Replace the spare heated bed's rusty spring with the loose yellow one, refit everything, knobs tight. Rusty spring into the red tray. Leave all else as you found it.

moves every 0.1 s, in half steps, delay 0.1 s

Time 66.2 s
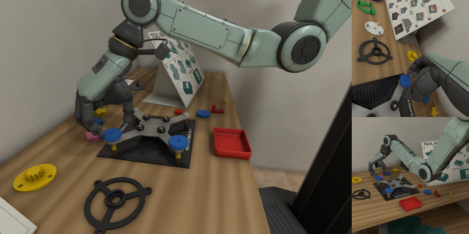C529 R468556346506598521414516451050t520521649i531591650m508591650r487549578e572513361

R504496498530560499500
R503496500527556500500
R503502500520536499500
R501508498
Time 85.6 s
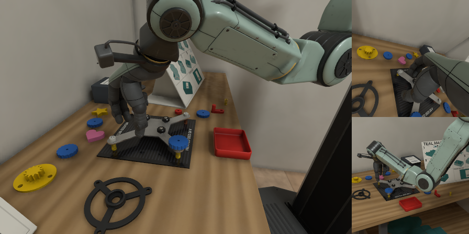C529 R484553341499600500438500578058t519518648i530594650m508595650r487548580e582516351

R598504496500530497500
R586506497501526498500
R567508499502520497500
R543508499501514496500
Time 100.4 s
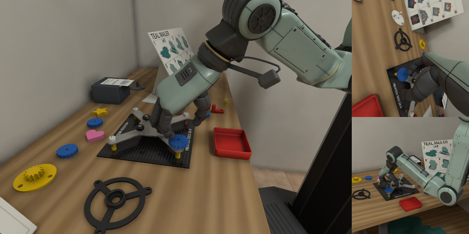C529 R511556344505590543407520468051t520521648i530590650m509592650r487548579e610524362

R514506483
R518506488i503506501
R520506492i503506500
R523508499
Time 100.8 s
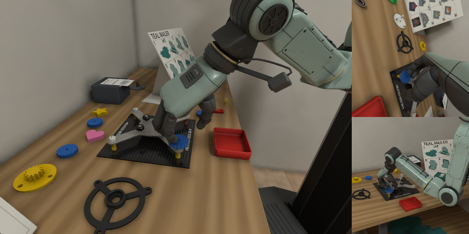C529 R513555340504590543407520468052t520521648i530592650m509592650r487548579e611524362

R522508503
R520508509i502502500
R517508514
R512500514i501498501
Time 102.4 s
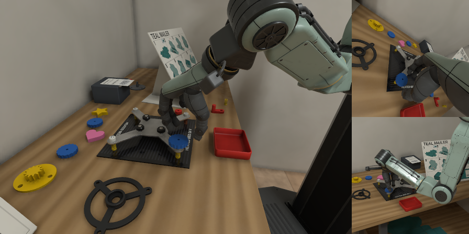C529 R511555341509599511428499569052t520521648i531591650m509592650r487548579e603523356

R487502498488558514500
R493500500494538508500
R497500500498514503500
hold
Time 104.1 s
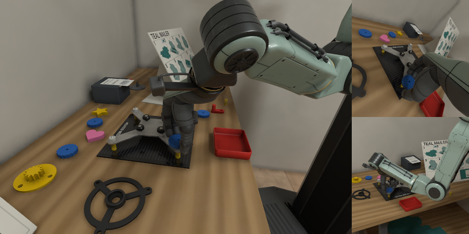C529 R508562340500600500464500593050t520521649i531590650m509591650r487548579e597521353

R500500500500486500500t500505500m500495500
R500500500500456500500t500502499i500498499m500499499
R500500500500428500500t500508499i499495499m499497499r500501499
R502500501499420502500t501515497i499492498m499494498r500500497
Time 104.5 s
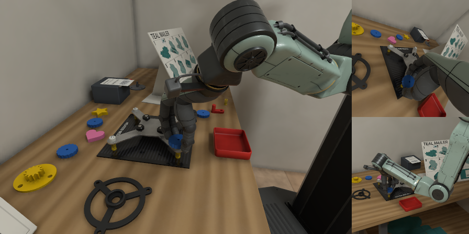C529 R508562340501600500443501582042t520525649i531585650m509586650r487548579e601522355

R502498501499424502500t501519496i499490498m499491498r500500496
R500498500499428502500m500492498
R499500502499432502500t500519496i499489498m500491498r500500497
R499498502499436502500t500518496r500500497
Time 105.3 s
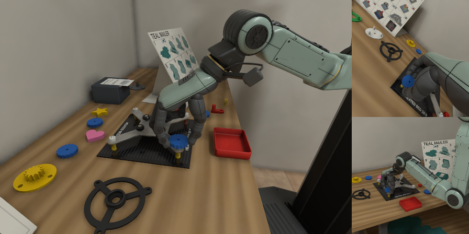C529 R508562340500600500400500492039t520526649i531584650m508585650r487549572e619525365

R499500502498442499500t500509498m500497499r500501497
R499500502498440499500t499508499i499495499r500501498
R499500502498440499500r500502499
R499500502498438499500t499510498i499494499r500502499
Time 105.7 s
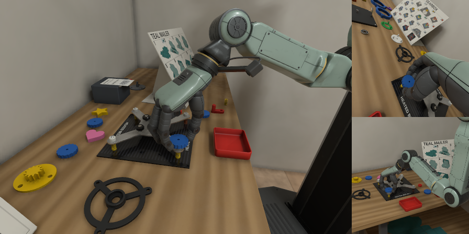C529 R508562340500600501414500449040t520525649i531584650m508585650r486550568e616525365

R499500502498434499500t500511498m500496499
R499500502498430499500
R499500502500422500500
R499500502501416498500
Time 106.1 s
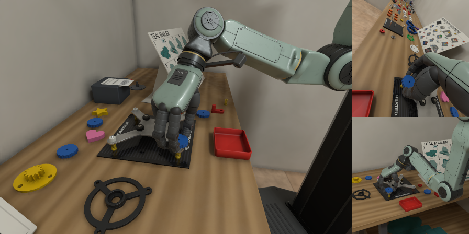C529 R509562340500600500444500417040t520526649i531584650m508585650r486552568e605524366

R497500500500412497500
R497500500500408497500
R497496500500424497500
R498494499500452497500
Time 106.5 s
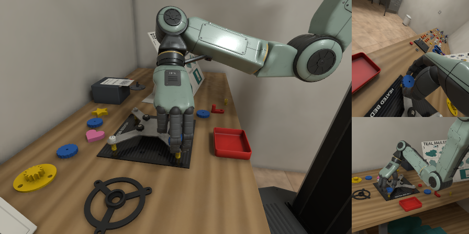C529 R508562340499600500514500401040t520526649i531584650m508585650r486552568e586519367

R500494500501476498500
R499494502501492498500t499510498
Rt499509499m500497499
R500500500t500506499i499496499
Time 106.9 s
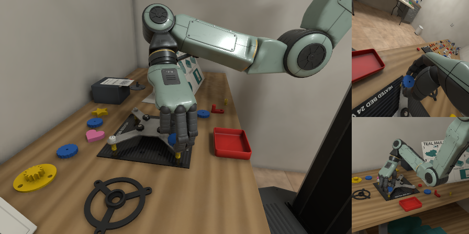C529 R508561340500600500530500405040t519526649i531584650m508585650r486552568e579516366

Rt501507499r500499501
R500494500500504500500t501512498i499494499m500495499
R500486500500512500500t502515497i499493498m500494498
R502478494500524500500
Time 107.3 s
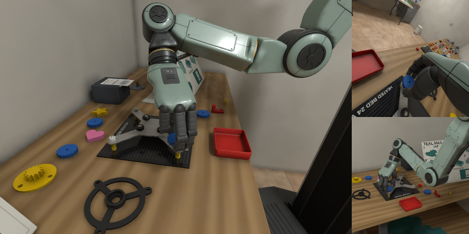C529 R508560340500600500529500404040t519525649i531584650m508585650r486551568e579516366

R506474485500536500500i499492498m500493498r500501499
R508472469500548500500t501516497i499491498
R511476454500558500500t501518496i499490498m500492498
R514486439500564500500t502520496i499489498m500491498
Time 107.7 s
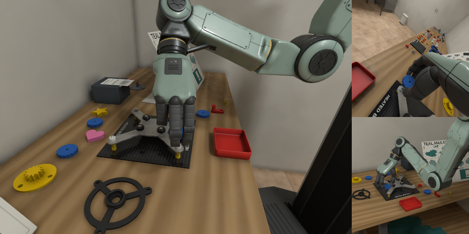C529 R509554335500600500496500400039t519526649i531584650m508585649r486552568e586519366

R515498430500568500500
R515510434499568502500
R513520448499568502500m500491497
R509532467499566502500
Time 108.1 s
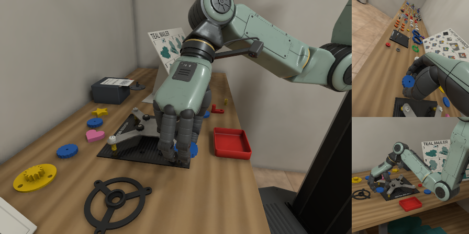C529 R513555321501600500448501415039t519526649i531583650m508585650r486552567e602523363

R506542482499564502500
R503546492500558503500
R501546498502550501500
R500544500500536500500
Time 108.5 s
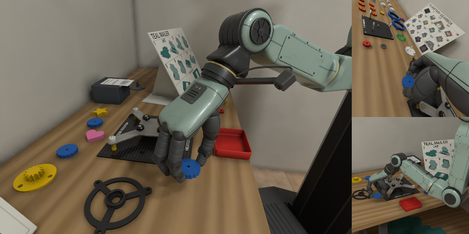C529 R514563317501600500415500447039t519526649i531583650m508585650r486552567e615525364

R500538500499522502500
R502532501502512501500t502517497i498491498m500492498
R500524500t502514497i499492498m500494498
R500516500
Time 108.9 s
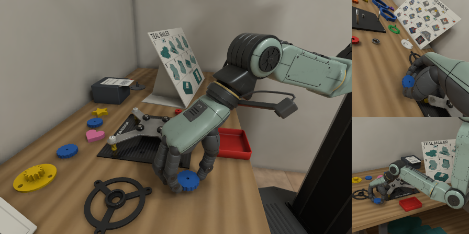C529 R514571317500600500408500461039t519526649i531583650m508585650r486552567e619525365

R500510500t502515497i499492498
R500506500
hold
hold
Rt501508499i499496499m500497499
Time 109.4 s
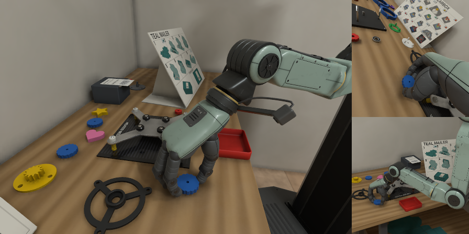C529 R514573317500600500408500461039t519526649i531583650m508585650r486552567e619525365

Rt500499500i500499500m500499500
Ri500501500m500501500
hold
Rt500500499i500501500m500501500
R500500500t500499500i500502500m500502500
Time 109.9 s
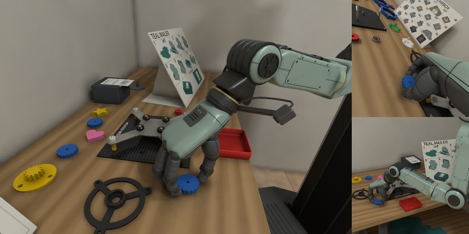C529 R514573317500600500408500461042t519524649i531584650m508586650r486552567e619525365

R500494500t500495500i500506500m500505500r500500501
R500484500t500492500i500512500m500508500r500498505
R498468499t500491500i500512500m500510500r500499506
R497456500t500490500i500511500m500511500r500499506
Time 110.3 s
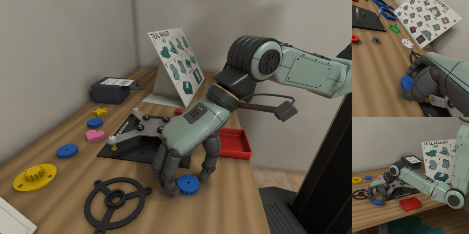C529 R514570317500600500408500461056t519518649i531593650m508592650r487551570e619525365

R498450506t500490500i500510500m500511500r500499506
R495446514t500489500i500510500m500511500r500498505
R486454530500496500500t500489500i500511500m500511500r500498504
R476466547500492500500t500489500i500511500m500511500r500499503
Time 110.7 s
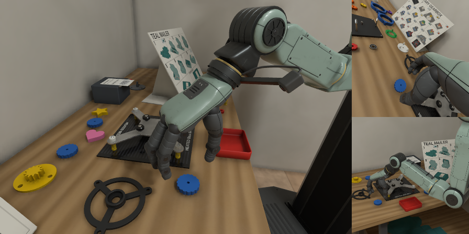C529 R513559319500600500408500461081t519505649i531606650m508606650r487549578e617525364

R468478566500490500500t500489500i500511500m500511500
R462488581500488500500t500489500i500511500m500511500
R458496590501486498500t501491499i499510499m500511500
R456496594501486498500
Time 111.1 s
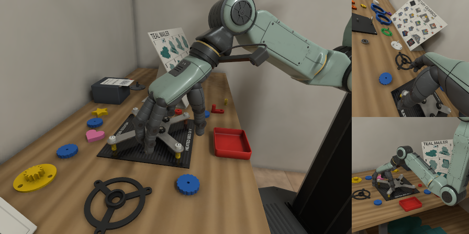C529 R505555335500600500412500453110t519491648i531622650m508620650r487548580e612524364

R456496594500486500500
R457498592500486500500t500499500
R464498582500488500500
R470498567502490501500
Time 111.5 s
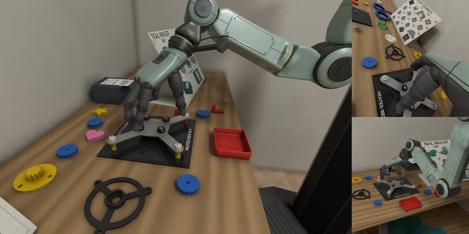C529 R497554353500600499417500444115t520487648i530625649m508625650r487548580e601523367

R478498548503494500500
R486498530503496500500
R494498513
R498498503
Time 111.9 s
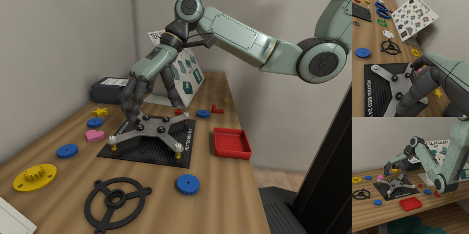C529 R491554364500600500420500439115t520487647i530625649m508626650r487548580e593521371

hold
hold
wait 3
R501508498
R501516498
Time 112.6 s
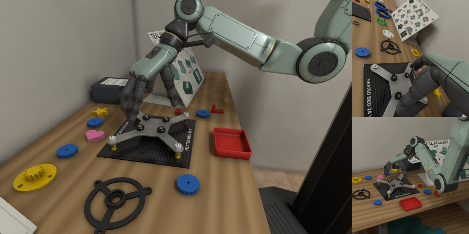C529 R491554365500600500420500440115t520487647i530625649m508626650r487548580e593521371

R501526498
R501532498
R501532498
R500528500
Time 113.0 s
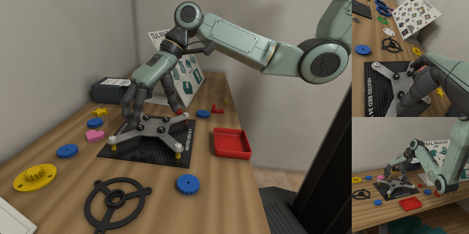C529 R491559364500600500420500440115t520487647i530625649m508626650r487548580e594521371

R500522500
R502516501
hold
R500502500
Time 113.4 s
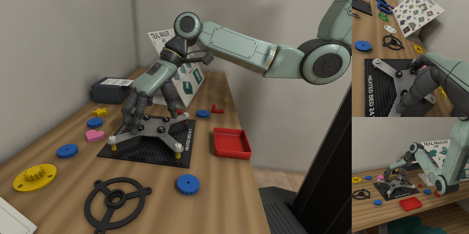C529 R491564364500600500420500440115t520487647i530625649m508626650r487548580e595522371

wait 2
Rt500505502i500497501m500497500
Rt500509501i500493501m500493500
Rt500511501i500490501m500490500
Rt500505500i501491500m500489500
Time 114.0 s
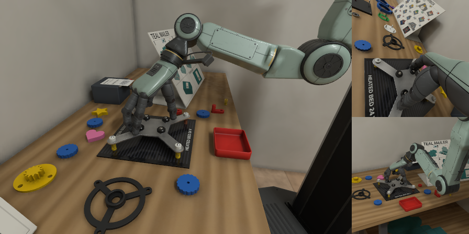C529 R491565364500600500420500440108t520494649i530619651m508622650r487548580e596522370

Ri500504499m500495500
Rt500505501i500501500m500498500r500500499
Rt500517502i499495501m500494501r500500497
Rt500527501i499487502m500488500r500500496
Rt500527501i499488502m500486500
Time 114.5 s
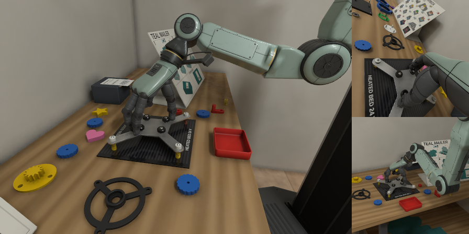C529 R491565364500600500420500439102t520498649i531618650m508619650r487548579e596522370

R498498499i499488502m500484500r500500496
R498492499t500525500
R500486500t501526500r500500497
R500480500r500501497
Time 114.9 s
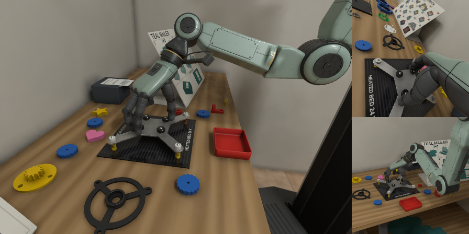C529 R491564364500600500420500439098t520500649i532614651m507619650r487548574e596522371

R499478502
R500476500r500501497
R500476500
R498482499500502500500i497490501r500501497
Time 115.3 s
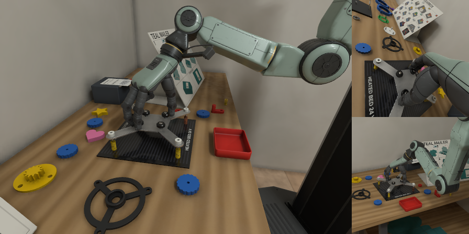C529 R491561364500600500421500439097t520500649i532614651m507619650r487549571e595521371

R500490500498506499500
R500494500500512500500
R500496500500524500500m502483500r500502499
R501498498500532500500
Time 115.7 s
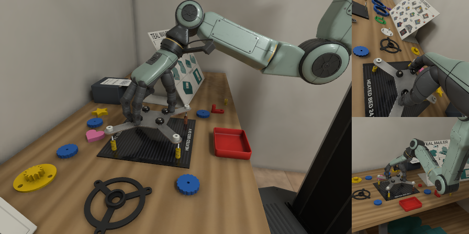C529 R491557364500600500418500443097t520500649i532614651m507619650r486550568e595521370

R501498498500534500500
R501498498500536500500
R501500498502536501500
R501500498502536501500
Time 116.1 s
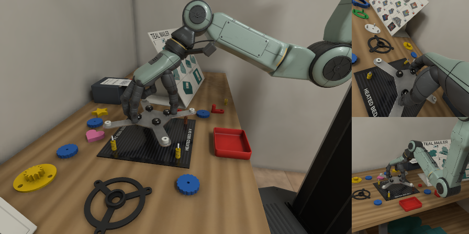C529 R491557364501600500406501467097t520500649i532614651m507619650r486552567e600523368

R501498498500536500500
R501498498500536500500
R498498499502536501500
R498498499502532501500
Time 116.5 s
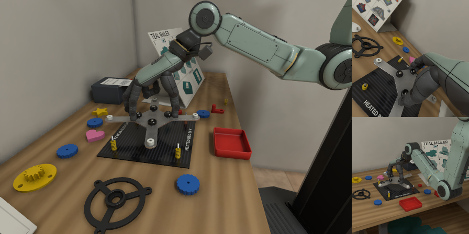C529 R492558364501600500400501494097t520500649i532614651m507619650r486552567e604523367

R501498498500524500500
R503498500500516500500
Rt500525500i496491501m503483500
hold
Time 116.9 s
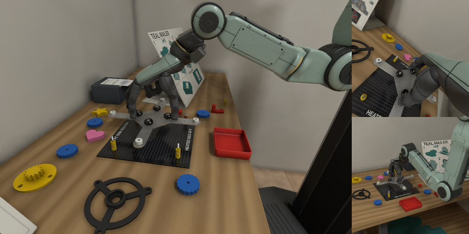C529 R491558363500600500401500513097t520500649i532614651m507619650r486552567e605524365

hold
hold
hold
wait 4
R500506500
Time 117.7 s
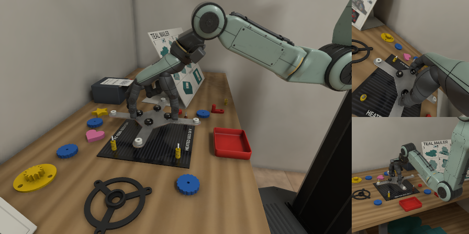C529 R492558364500600500401500514097t520500649i531614651m507619650r486552567e605524365

R498514499499498502500
R501522498
R501528498499498502500
R500532500
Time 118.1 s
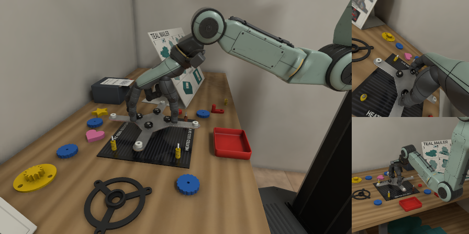C529 R491561363500600500401500513097t520500649i531614651m507619650r486552567e606524365

R500532500t499525500i496491501m504483500
R500528500
R500522500
R502516501
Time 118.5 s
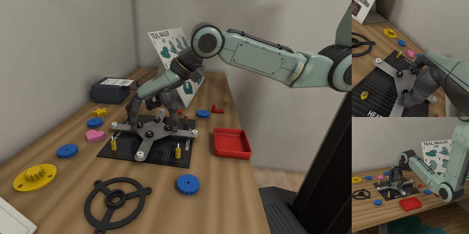C529 R491568363500600499401500512097t519500649i531614651m508619650r486552567e607524366

R503510500
R500504500
R500502500
Rt501526501
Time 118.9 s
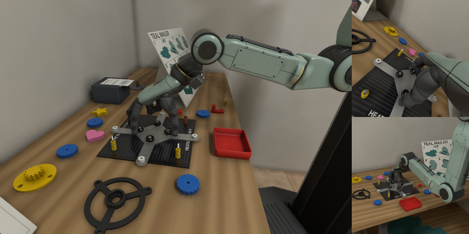C529 R491571363499600499401499512097t519500649i531614651m508619650r486552567e608524366

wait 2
R500502500t501513501i497496501m502491501
R500502500502498501500t500500499i500499500m500499500
Rt500499500i500501500m500501500
R500502500500500500500
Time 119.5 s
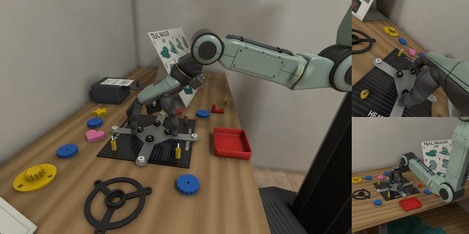C529 R491571363499600500401499512099t519499649i531615651m507619650r486552567e608524366

Rt500500501i499501500m501501500
Rt500500501i499501500m501501500
R500492500t500496500i499505500m501505500r500500501
R500482500t500489498i499508499m501506500r500498505
R500466500i499507498r500499506
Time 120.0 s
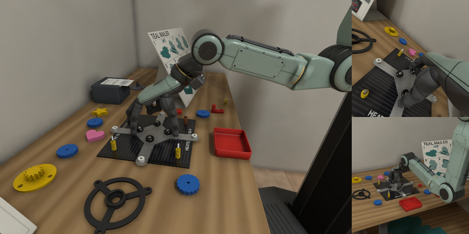C529 R491570363499600500401499512105t519496649i531618651m508623650r486552567e608524366

R500458500500500497500t501494499m500501500r500499506
R500464500r500499506
R500474500i500501500r500498505
R500486500r500498505
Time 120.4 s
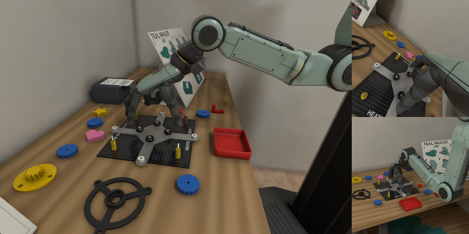C529 R492563363500600500401500512115t519487647i531625649m508626650r487550575e606524366

hold
hold
hold
R499496502t500505501i500497501m500496500
R502490504t500509501i500493501m500493500
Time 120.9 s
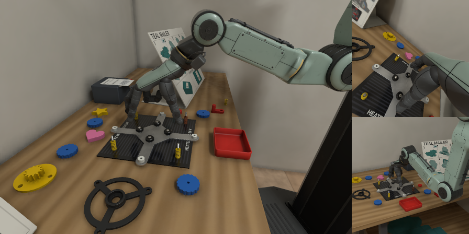C529 R492561363500600500401500512115t520487647i531625649m508626650r487548580e606524366

R510488507t500512501i500490501m500490500
R515490510500502500500t500510501i500490500m500489500
R520492517i500490499m500489500
R527494521t500504499i500490499m500489500
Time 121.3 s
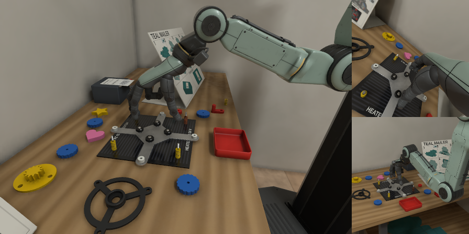C529 R493559365500600500401500512098t520498650i530614651m508616650r487548580e607524366

R528496522t499503498i500490500m500489500
R527500524t500506499i500490500m500489500
R530502524t500508499i500490500m500489500
R530500524500502500500t500510500i500489500m500489500
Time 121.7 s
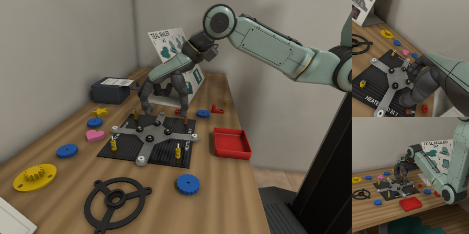C529 R499558370500600500401500513078t520505649i530602650m508602650r487548580e612524366

R528500522t500511500i500489500m500489500
R529500525t500511500i500489500m500489500
R529500525t500511500i500489500m500489500
R530500524501502498500t500510500i500495500m500495500
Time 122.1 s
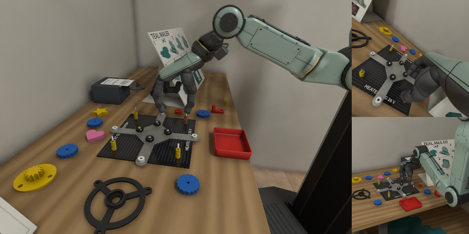C529 R506558375500600499401500513052t520517649i530588650m508588650r487548580e618525366

R528500522t500510500i500495500m500495500
R528500522t500502500i500499500m500499500
R524500522t500504499i500495499m500495499r500500499
R522500518t499500500i500499500m500499500r500500501
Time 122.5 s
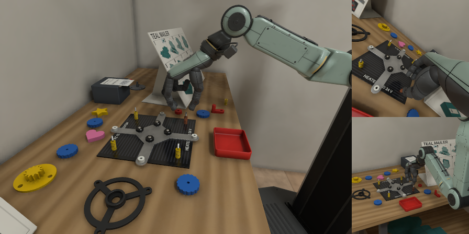C529 R511558380500600500401500514035t520528649i530581650m508581650r487548580e623525365

R515500513t500504500r500500501
R510500507t500504501r500500501
Rt500504500i500498500m500498500r500500499
R502500501t501513497i500493498m500494498r500500497
